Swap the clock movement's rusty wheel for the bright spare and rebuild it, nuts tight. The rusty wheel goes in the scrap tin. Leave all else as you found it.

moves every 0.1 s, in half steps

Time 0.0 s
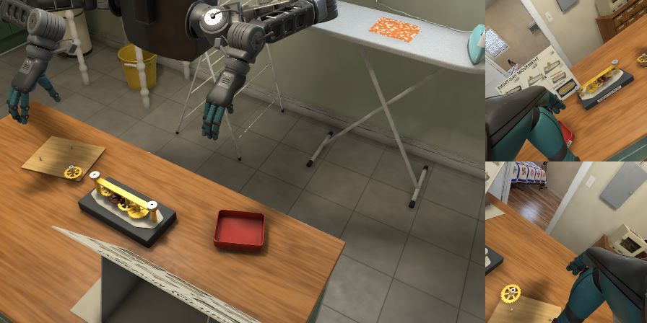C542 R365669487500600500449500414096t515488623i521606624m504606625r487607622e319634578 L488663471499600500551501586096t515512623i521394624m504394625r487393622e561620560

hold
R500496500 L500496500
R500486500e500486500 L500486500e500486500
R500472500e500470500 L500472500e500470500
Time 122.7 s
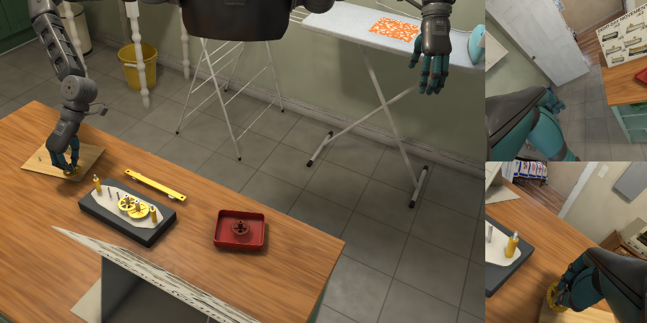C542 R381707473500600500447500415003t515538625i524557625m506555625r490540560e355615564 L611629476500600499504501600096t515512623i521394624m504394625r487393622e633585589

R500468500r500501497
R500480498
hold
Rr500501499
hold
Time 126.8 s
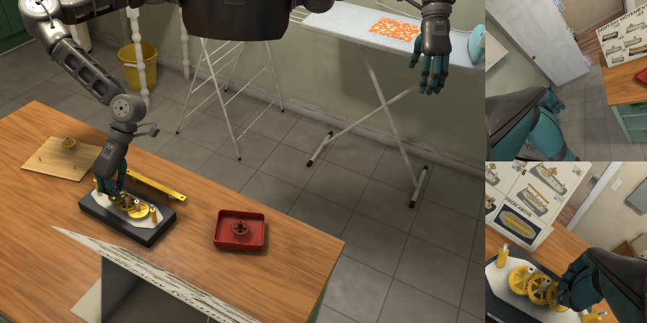C542 R421703444500600500448500414003t515538625i524556625m507555625r490543556e370617520 L611629476500600499504501600096t515512623i521394624m504394625r487393622e633585589

R500510500t500502500i500499500m500499500
Rt500499500i500501500m500501500
R500500500t500497500i500503500m500503500
Rt500495500i500505500m500505500
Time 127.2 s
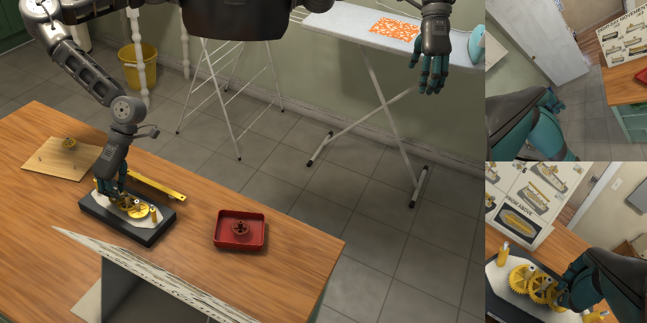C542 R421704444500600500448500414008t515536625i524559625m507558626r490543556e371618520 L611629476500600499504501600096t515512623i521394624m504394625r487393622e633585589

Rt500491499i500509499m500509499r500498504
Rt500494500i500505500m500506500r500497506
Ri500502500r500498508
hold
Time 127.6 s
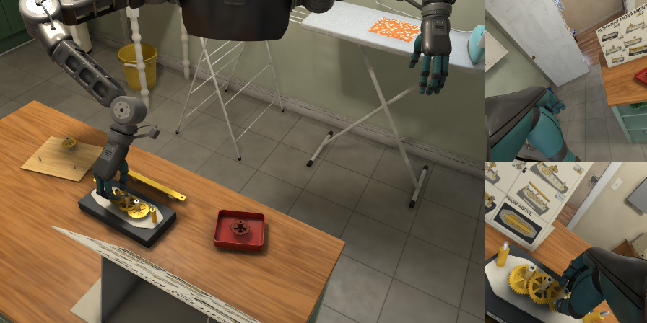C542 R421704444500600500448500414021t515529625i524565625m507565625r490540563e371618520 L611629476500600499504501600096t515512623i521394624m504394625r487393622e633585589

Rr500500504
hold
hold
R500480500
R498458504
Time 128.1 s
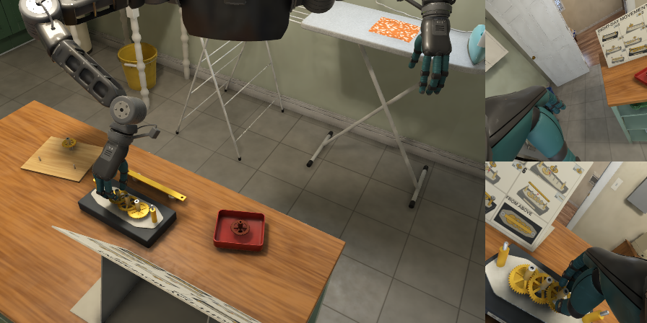C542 R421702444500600500448500414021t515529625i524565625m507565626r490540566e370617520 L611629476500600499504501600096t515512623i521394624m504394625r487393622e633585589

R486444516
R469448537t500499499i500502500m500502500
R446466562
R428488582
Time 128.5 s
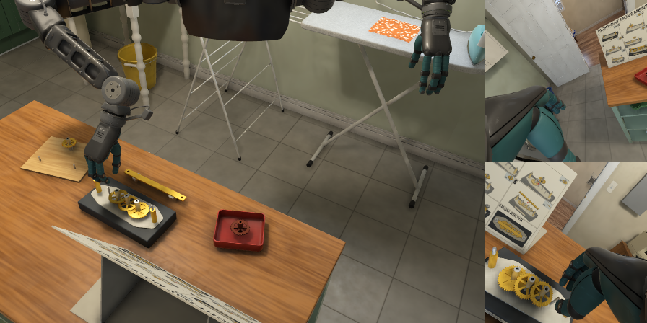C542 R415692451500600500448500414023t515528624i524566625m507566626r490540566e364614530 L611629476499600499504501600096t515512623i521394624m504394625r487393622e633585589

R420500593t500499500
R420502593
R420500593
R420500593
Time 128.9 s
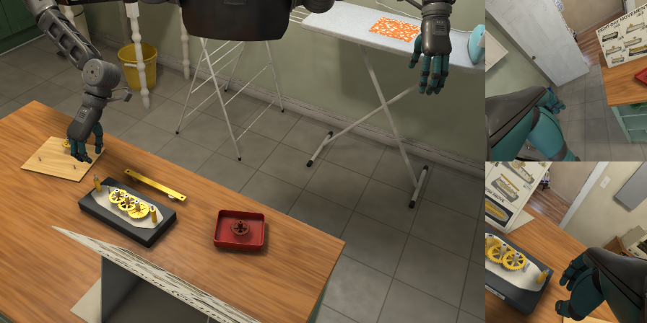C542 R399692470500600500448500414024t515527624i524566625m507566626r490540566e355614557 L611629476499600499504501600096t515512623i521394624m504394625r487393622e633585589

R420502593e500506653
R420502593
R420500593500502498500
R420502591
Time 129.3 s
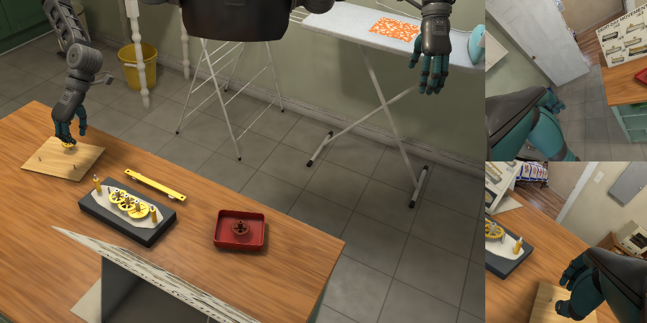C542 R382692489500600500448500415024t515527624i524566625m507566626r490540566e357614589 L611629476499600499504501600096t515512623i521394624m504394625r487393622e633585589

R425512586e544488616
R437520573
R458530547
R479536522
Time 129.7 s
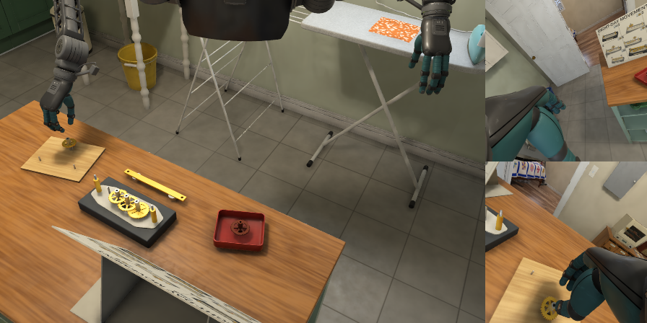C542 R370696504501600500448500415024t515527624i524566625m507566626r490540566e365612607 L611629476500600499504501600096t515512623i521394624m504394625r487393622e633585589

R493526505
hold
hold
hold
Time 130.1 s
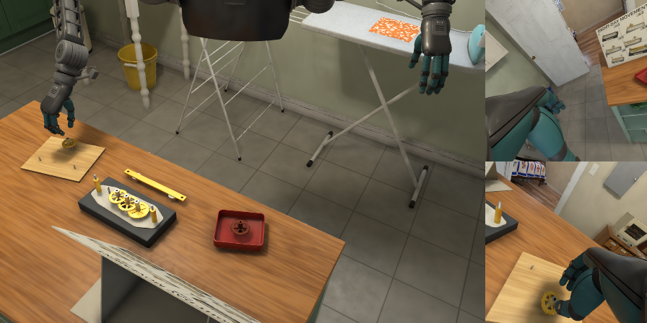C542 R369699505501600500448500415025t515527624i524566625m507566626r490540566e365612607 L611629476500600499504501600096t515512623i521394624m504394625r487393622e633585589

R500514500t500504500i500496500m500496500
R500530500t500504499i499498500m500497499
R500540500t500503500i500497500m500497500e493516487
R500540498t500502500i500499500m500498500
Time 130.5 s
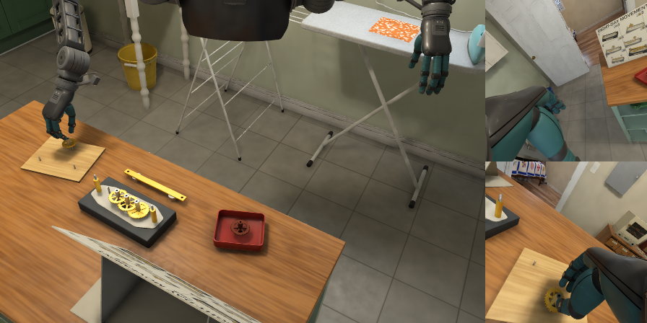C542 R369705505501600500448500415018t515531624i524563625m507563625r490540566e364613605 L611629476500600499504501600096t515512623i521394624m504394625r487393622e633585589

R500534500t500500501m500499500
R500526500t500502499i500498499m500498499
R500516500t500499500i500499500m500501500
R500506500t500499500
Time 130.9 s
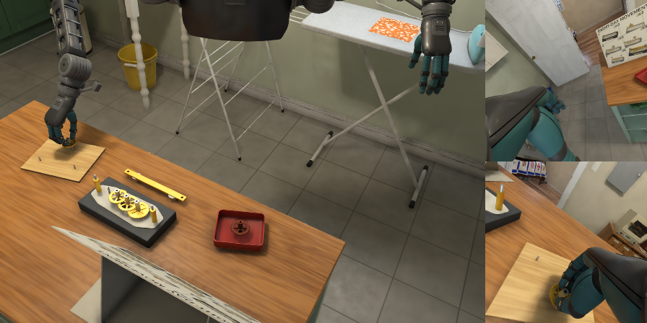C542 R369710505501600500448500415016t515531624i524562625m507562625r490540566e362615602 L611629476500600499504501600096t515512623i521394624m504394625r487393622e633585589

Ri500501501
Rt500503500i500496500m500495500
Rt500504500i500495500
Rt500504500i500494500m500495500
Rt500503500i500495500m500495500
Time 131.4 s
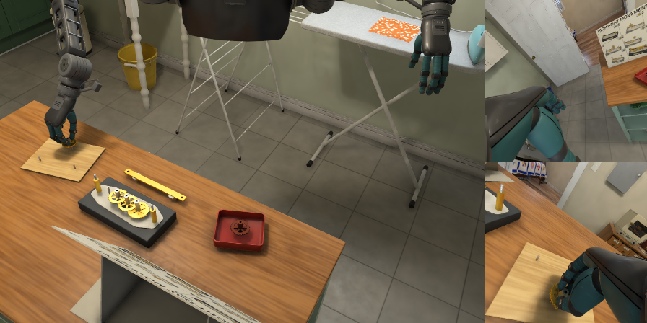C542 R369710505501600500448500415009t515534624i524558626m507558625r490540566e362615602 L611629476500600499504501600096t515512623i521394624m504394625r487393622e633585589

Rt500503500i500494500m500495500
Rt500502501i500497500m499500500
Rt500503499i499498499m499498499
Rt501508497i498497498m499496498r500500497
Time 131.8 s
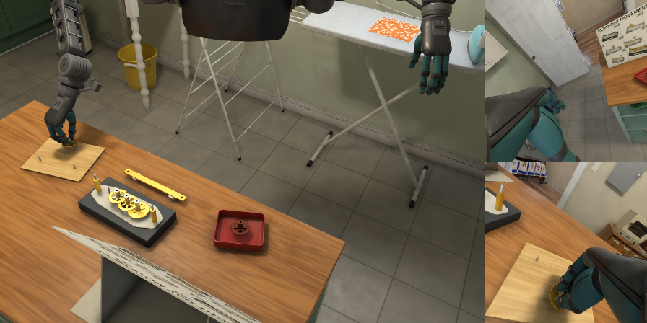C542 R369710505501600500448500415005t515535625i524555626m506556626r490540566e362615602 L611629476500600499504501600096t515512623i521394624m504394625r487393622e633585589

Rt500505497i499498498m500497498
Rt500506499i499496499m500496499r500500497
R500496500t500505499r500500497
R500484500
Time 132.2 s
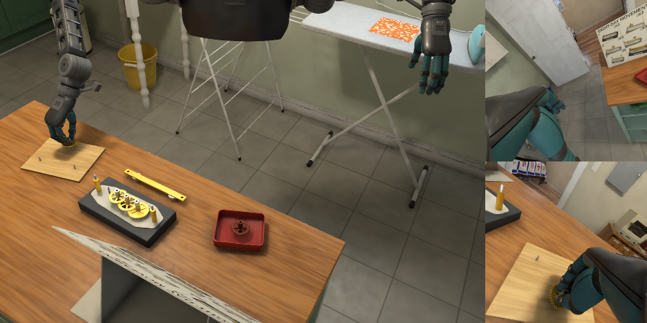C542 R369710505501600500448500415004t515536624i524554626m506555626r490540562e362615602 L611629476500600499504501600096t515512623i521394624m504394625r487393622e633585589

R500474500m500497498r500501498
R500468500
R500468500
R500480500t500507498r500501498
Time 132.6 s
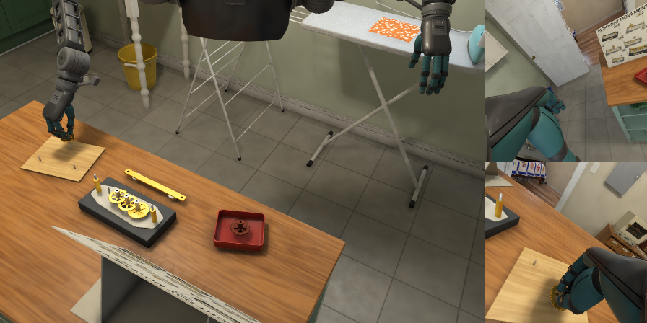C542 R369704505501600500448500415004t515536624i523554626m506555625r490541560e363613604 L611629476500600499504501600096t515512623i521394624m504394625r487393622e633585589

Rt500508498m500496499
Rt501509497i499496498m500496498r500501498
R500498500r500501498
R500496500m500495498
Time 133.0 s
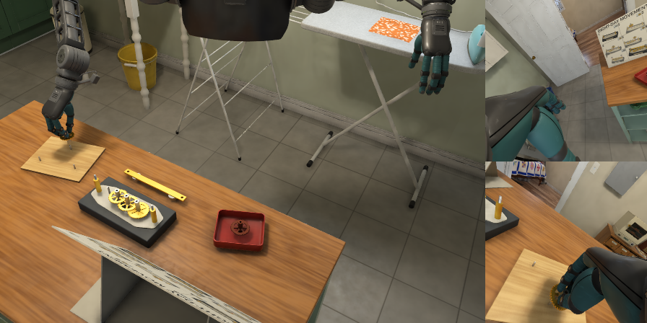C542 R369703505501600500448500415003t515537624i523554625m506555625r490542557e364613605 L611629476500600499504501600096t515512623i521394624m504394625r487393622e633585589

R500480500t501507498e505498509
R500460498e510498519
R505442495
R512432485
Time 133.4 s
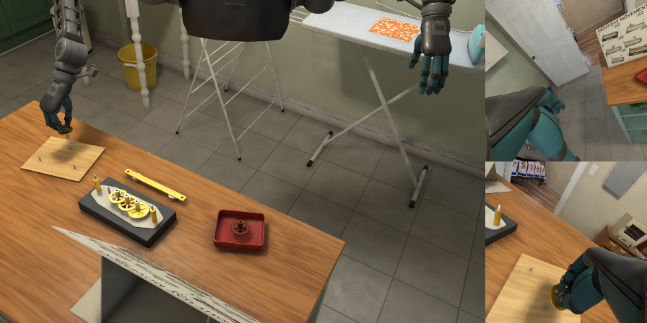C542 R369696504501600500447500415003t515537624i523554625m506555626r490543557e365612608 L611629476500600499504501600096t515512623i521394624m504394625r487393622e633585589

R528434465
R545446445
R559466427e462516413
R567484415502500502500e455516386
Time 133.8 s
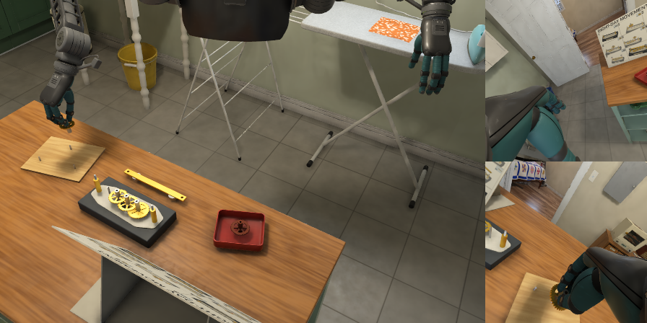C542 R377685494501600500448500415003t515536624i523554625m506555626r490543557e361612599 L611629476500600499504501600096t515512623i521394624m504394625r487393622e633585589

R572496408e460514362
R574500406
R574500406i500497499
R574500408t500506498m500496498
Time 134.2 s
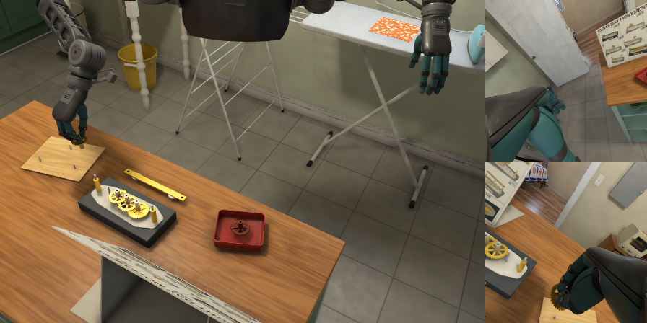C542 R392684475500600501447501415003t515537624i524554625m506555626r490543557e355614569 L611629476500600500504500600096t515512623i521394624m504394625r487393622e633585589

R576500408
R573500410r500500501
R569500414
R562500423t501507498e537496394
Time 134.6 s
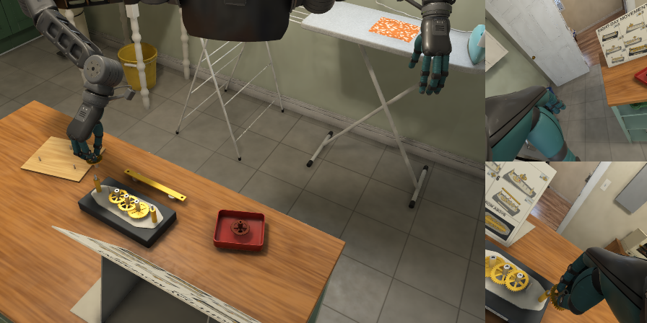C542 R407685457500600501447501415003t515536624i524554625m507555626r490543557e359613542 L611629476500600500504500600096t515512623i521394624m504394625r487393622e633585589

R547500441e532490421
R533498460t501508498e524494449
R517498480r500500499
hold
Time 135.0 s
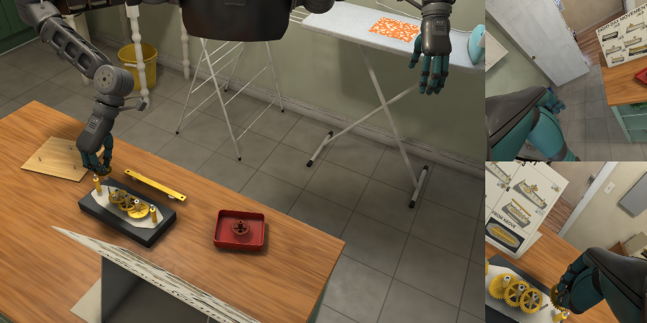C542 R415685447500600501447501415003t515537624i524554625m507555626r490543557e364612530 L611629476500600499504501600096t515512623i521394624m504394625r487393622e633585589

Rm499495497
hold
R498502500500500502500
R498514500t500505498m500497499
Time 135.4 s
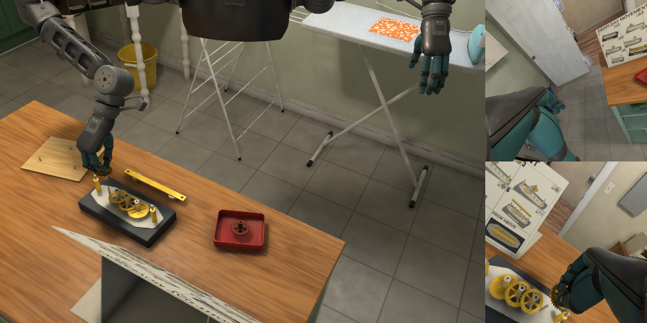C542 R414685447499600501447500415003t515537624i524554625m506555625r490543557e364612530 L611629476500600499504501600096t515512623i521394624m504394625r487393622e633585589

R498526500502500504500r500500501
R500532500502500504500
R502532500502500504500r500499501
R500526502
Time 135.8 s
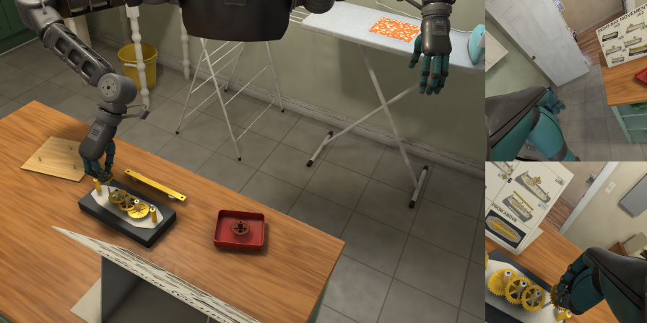C542 R414691447497600502447500415003t515536624i524554625m506555625r490543558e365614527 L611629476500600499504501600096t515512623i521394624m504394625r487393622e633585589

R498518502
R498514500
R500514498
hold
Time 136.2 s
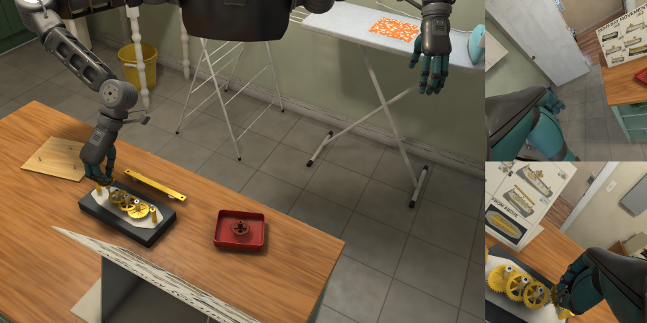C542 R414694447496600502447500415003t515537624i524554625m506555625r490542558e366616527 L611629476500600499504501600096t515512623i521394624m504394625r487393622e633585589

hold
hold
R500512500
R500526500
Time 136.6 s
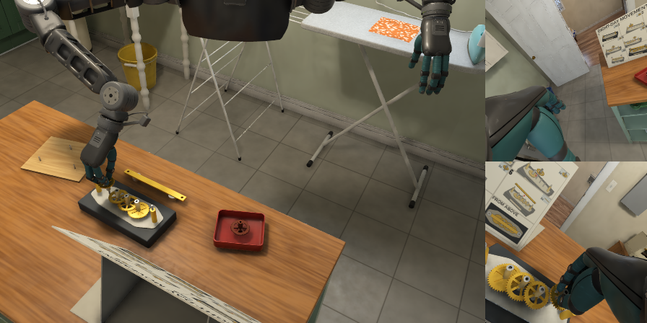C542 R414696447496600502447500415003t515537624i524554625m506555625r490542558e366616527 L611629476500600499504501600096t515512623i521394624m504394625r487393622e633585589

R502534502
R500532500
R500526500
R500522500t501504499i499498500m500497499
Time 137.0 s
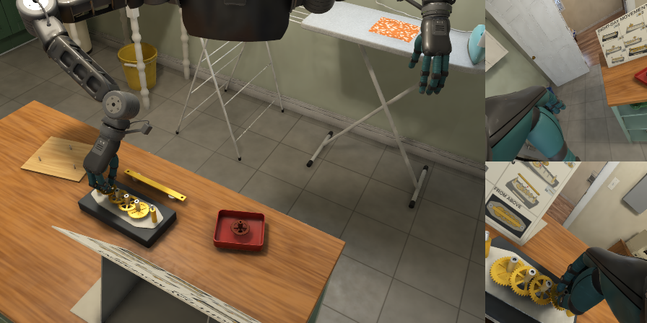C542 R414702448496600502447500415003t515536624i524554625m506555625r490542558e367618525 L611629476500600499504501600096t515512623i521394624m504394625r487393622e633585589

R500512500t500502500i500499500m500499500
Rt500499500i500501500m500501500
Rt500497500i500503500m500504500
Rt500495500i500506500m500506500
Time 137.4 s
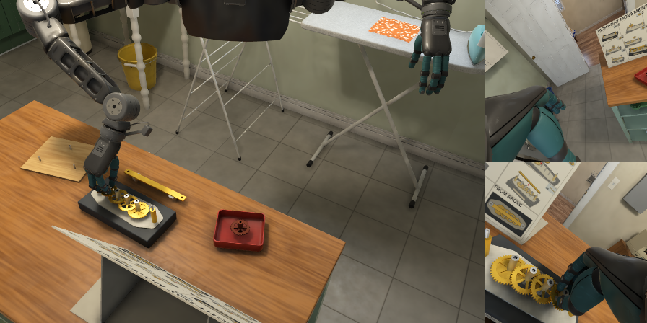C542 R414703448496600502447499415008t515534624i524556626m506557625r490542558e367619525 L611629476500600499504501600096t515512623i521394624m504394625r487393622e633585589

Rt500493500i500510500m500509500r500499504
Rt500496500i500507500m500506500r500499505
Rr500499506
Rr500499504
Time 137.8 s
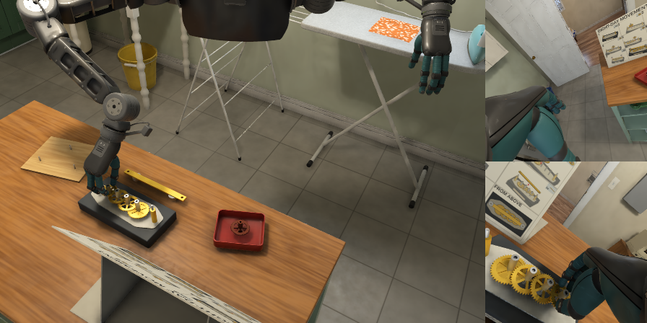C542 R414703447496600502447500415021t515529624i524564626m506565626r490540564e367619525 L611629476500600499504501600096t515512623i521394624m504394625r487393622e633585589

hold
Rr500500502
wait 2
R500480500
R502460502
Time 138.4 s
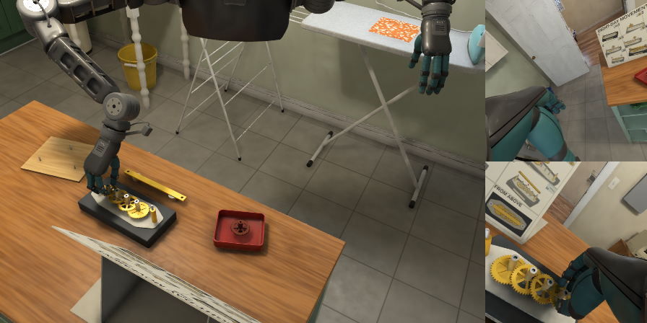C542 R414702448496600502447500415021t515529624i524564626m506565626r490540566e367618525 L611629476500600499504501600096t515512623i521394624m504394625r487393622e633585589

R515446510500498500500
R535448524t500495500i499505500m500505500
R563466542500498498500
R584490556498498496500e515500478
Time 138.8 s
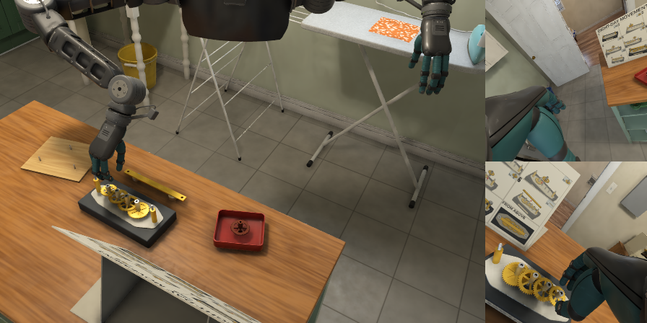C542 R421692452497600501448500414028t515525624i524568626m506568626r490540566e366616526 L611629476500600499504501600096t515512623i521394624m504394625r487393622e633585589

R591512561498498496500t500499500e522508466
R584526556498498496500e531516459
R563546542
R541560527500500498500
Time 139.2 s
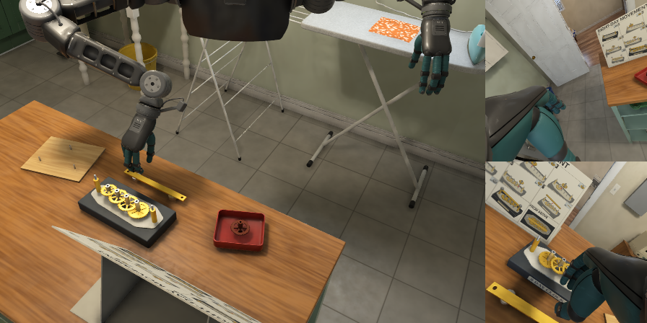C542 R438697463499600500449500414030t515524624i523569626m506569626r490540566e371619519 L611629476500600500504500600096t515512623i521394624m504394625r487393622e633585589

R520560515
R509546507
R502524502
R500508500
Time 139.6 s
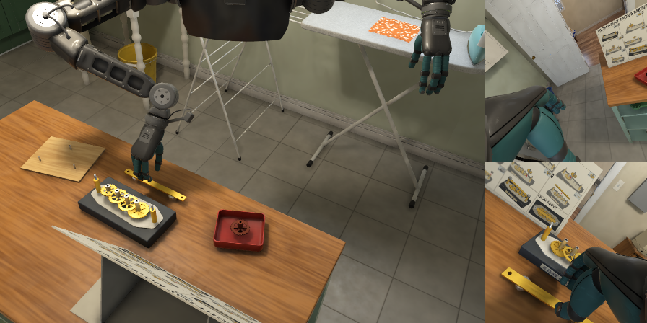C542 R441707465500600500449500414030t515524624i523569626m506569626r490540566e374624516 L611629476500600499504501600096t515512623i521394624m504394625r487393622e633585589

hold
hold
R500516498496500502500t500503499i500498499m500498499
R500532498491500505500t501508499i500495499m500496499r500500498
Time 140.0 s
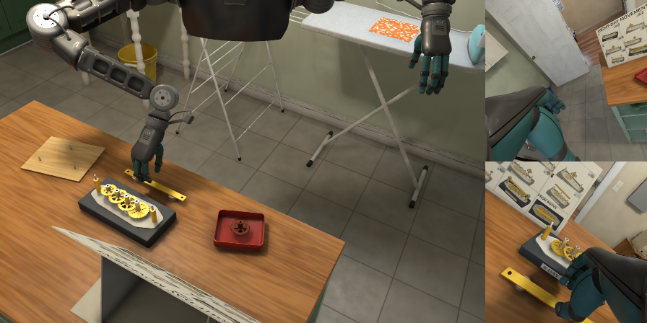C542 R441709465499600499449498414027t515526624i523568625m506568625r490540566e375624516 L611629476500600499504501600096t515512623i521394624m504394625r487393622e633585589

R502542500491500505500t500503500i500498500m500498500r500500499
R502540500494500503500t500506499i500497500m500497499r500500498
R500536500t500497501i500502501m500501501r500500501
R500528498
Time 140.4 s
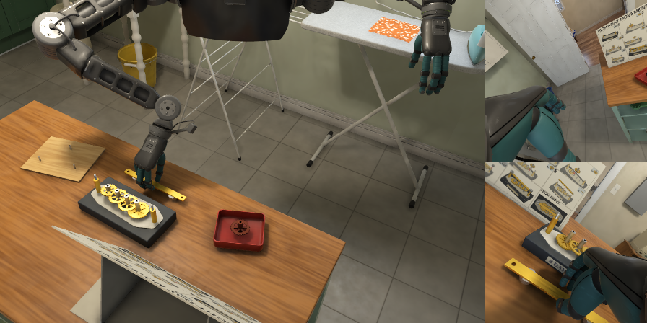C542 R441717465497600495449494414022t515529624i523566626m506567625r490540565e377629514 L611629476500600499504501600096t515512623i521394624m504394625r487393622e633585589

R498516500t500496501
hold
hold
Rt500506500i500493500m500494500
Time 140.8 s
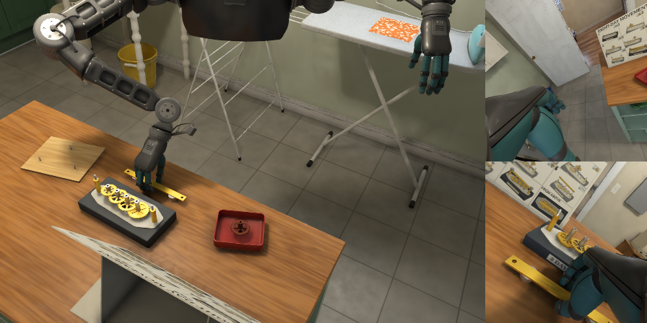C542 R441718465497600495449494414025t515527624i523567626m506567626r490540566e378630514 L611629476500600499504501600096t515512623i521394624m504394625r487393622e633585589

hold
Ri500493499m500494499
Rt500499500i500493500m500494500
Rt500501499i500498499m500499499
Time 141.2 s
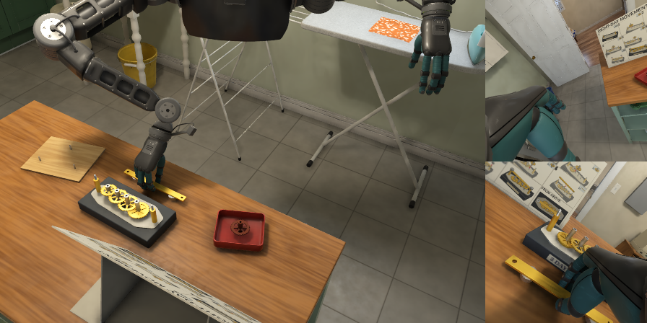C542 R441718465497600495449494414016t515529625i524559626m506560626r490540566e378630514 L611629476500600499504501600096t515512623i521394624m504394625r487393622e633585589

Rt500508498i500497499m500498499r500500499
Rt501516496i499496498m500496498r500500497
Rt502518494i499492497m500494497
Rt502517495m500493497r500500497
Ri498491497m499492497r500500497
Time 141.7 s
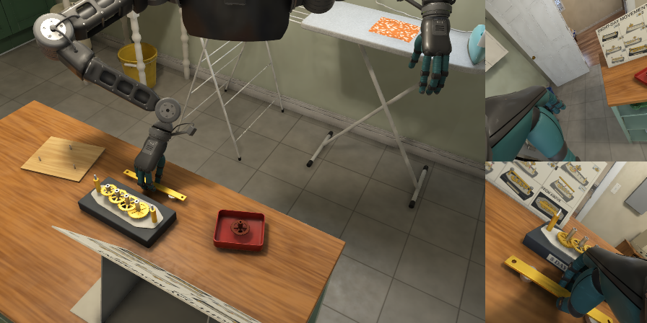C542 R441718465497600495449494414013t515532624i524560626m507561625r490540563e378630514 L611629476500600499504501600096t515512623i521394624m504394625r487393622e633585589

hold
Rr500500497
hold
R500492500r500501497
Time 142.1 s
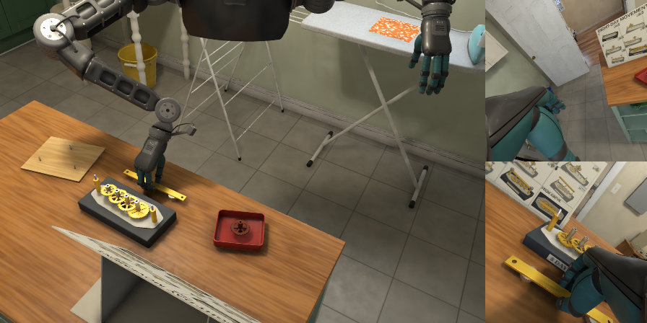C542 R441718465497600495449494414013t515532624i523560626m506560625r490540559e378630514 L611629476500600499504501600096t515512623i521394624m504394625r487393622e633585589

R500486500
R500482498
R500482498r500501499
R500486500
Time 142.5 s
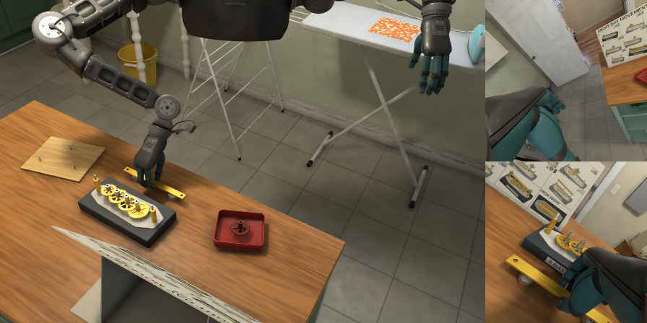C542 R441715465497600495449494414013t515532624i523560626m506560625r490542557e377628514 L611629476500600499504501600096t515512623i521394624m504394625r487393622e633585589

R500494500
Rr500501499
hold
R500496500
R500478500
